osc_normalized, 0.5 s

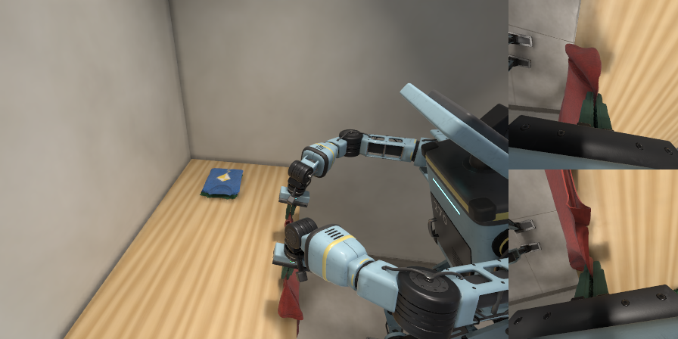R 605 -119 915, 13 7 -99, 99 0 13, 3. L 607 152 910, 15 -7 -99, 99 1 15, 3. Base. Camera 634 699 1650, 12 -84 -54, -99 -14 1

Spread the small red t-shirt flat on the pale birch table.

[0.000, 0.000, 0.000, 0.000, 0.000, 0.000, 0.89, 0.000, 0.000, 0.000, 0.000, 0.000, 0.000, 1.00, 0.305, 0.000, 0.000]
